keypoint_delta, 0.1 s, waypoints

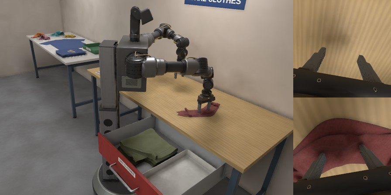R 447 776 1414, 0 100 0, -86 0 -51, 80. L 306 660 1787, 0 100 0, -80 0 -60, 76. Base. Camera 968, 2 44 90, 100 -4 0

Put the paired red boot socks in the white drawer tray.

R500503500492500495509500505 L500500500497501498504501503 B500500500
